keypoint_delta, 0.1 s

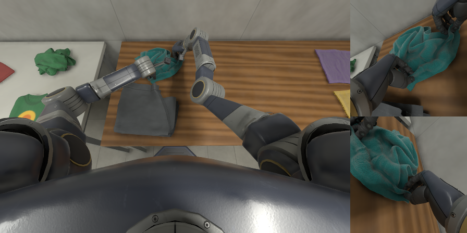R 25 595 619, 9 98 16, -80 -2 59, 1, tips 14 37 124, 25 53 125, 3 55 127, -13 49 122, -28 49 109. L -126 595 483, 9 99 4, 34 1 -94, 2, tips 17 -36 124, 24 -52 126, 3 -54 125, -13 -47 122, -27 -49 109. Base. Head 0 69. Camera 1415, 0 93 36, 100 0 0

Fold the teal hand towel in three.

R510478498490501501498500497t504533484i495485493m502488494r500499499l500500500 L501478502497500507501500499t502467484i496519491m501508496r500499500l500499500 B500500500 E500499
